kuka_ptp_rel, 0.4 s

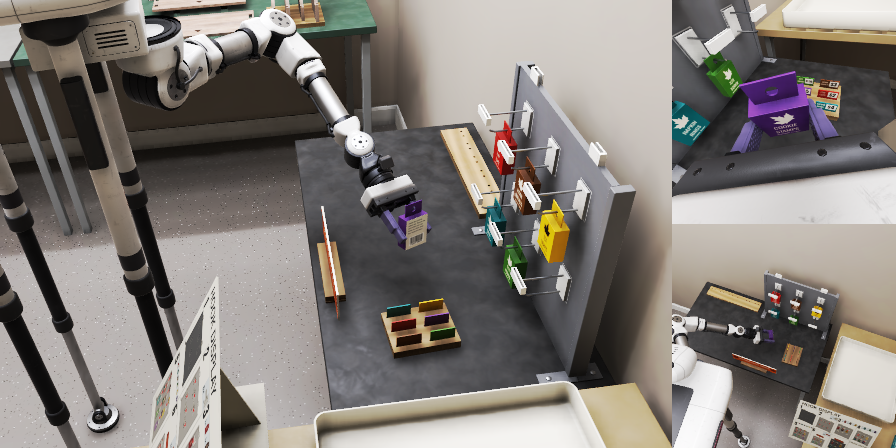R joints -45 87 121 115 28 -1 73, 689 -258 859, 26 -86 -43, -94 -33 10, 56. Torso joints 682. Base. Camera 289 -1301 1769, 17 76 -62, 97 -26 -5

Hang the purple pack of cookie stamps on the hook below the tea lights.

PTP_REL {A1 15.32, A2 3.12, A3 2.69, A4 -1.39, A5 -14.96, A6 -24.86, A7 -3.57}
GRIP(51.7)
SET_torso({t1 5.1})
